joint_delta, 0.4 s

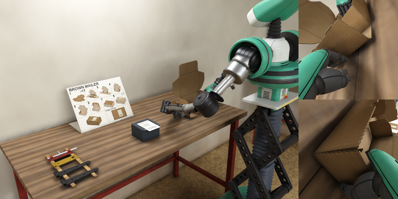R joints 44 46 -67 88 81 -39 -78, 502 -143 868, 46 -5 -89, -7 99 -9, 5, tips 15 36 124, 20 56 122, 4 57 124, -12 56 121, -27 57 109. L joints 10 50 -27 82 114 -48 -98, 454 257 859, 31 -26 -92, -27 90 -34, 30, tips 15 -66 111, 21 -107 124, 5 -115 124, -12 -110 120, -29 -108 100. Torso joints 380. Base. Camera -637 1364 1559, 72 -60 -34, -64 -76 -3

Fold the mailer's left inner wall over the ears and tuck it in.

R496488495472506499482495t501512496i501500501m500499500r500499499l500500500 L483503516548499520489505t499504503i500496498m495497500r500500500l501500500 B500500500
